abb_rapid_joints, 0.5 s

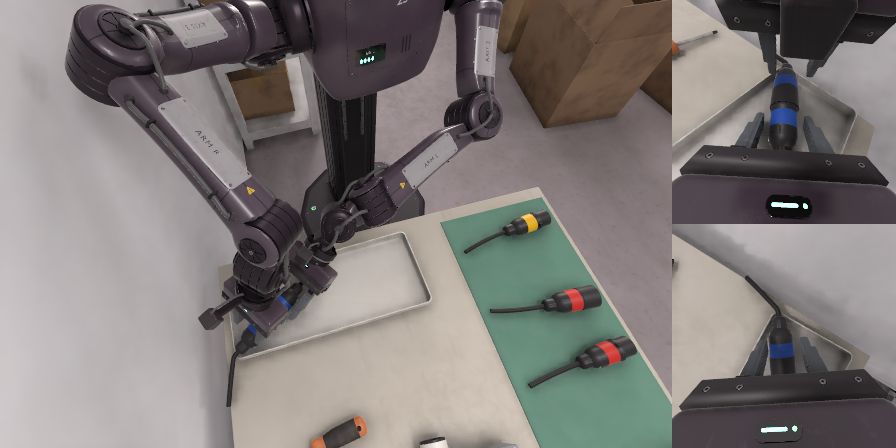R joints -48 135 24 99 -64 3 13, 498 -445 67, 8 -38 -92, -88 -46 11, 46. L joints 53 -16 -78 62 -24 -27 -117, 464 -376 30, 32 -76 -57, -88 -45 11, 56. Torso joints 651. Camera 728 -309 757, -47 12 -87, 37 93 -7
T_ROB_R: MoveAbsJ [-48.5,135.3,23.7,98.6,-64.2,3.3,13.4], vmax, fine, tool0;
T_ROB_R: g_MoveTo 46.0;
T_ROB_L: MoveAbsJ [52.6,-15.6,-78.1,62.1,-23.9,-26.9,-116.9], vmax, fine, tool0;
T_ROB_L: g_MoveTo 56.0;
Set_torso [651.0];

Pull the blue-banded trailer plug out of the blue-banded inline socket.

T_ROB_L: MoveAbsJ [53.0,-15.7,-78.8,61.5,-23.7,-26.4,-116.3], vmax, fine, tool0;
T_ROB_L: g_MoveTo 16.0;
